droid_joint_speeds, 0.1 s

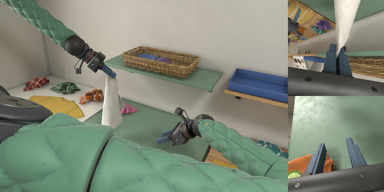R joints 61 68 -83 111 -56 46 -73, 659 -260 968, 1 79 -61, 100 -1 1, 40. L joints 128 36 -140 125 41 -13 -109, 710 36 1179, 43 -62 -65, 84 55 3, 3. Torso joints 796. Base. Camera -31 -546 1558, 77 43 -46, 50 -87 3

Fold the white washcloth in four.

[-0.11, 0.00, 0.05, -0.03, 0.20, -0.02, -0.18, 0.63, 0.15, -0.17, -0.26, -0.12, -0.05, 0.53, -0.17, 1.00, -0.001, 0.000, 0.000, 0.00]
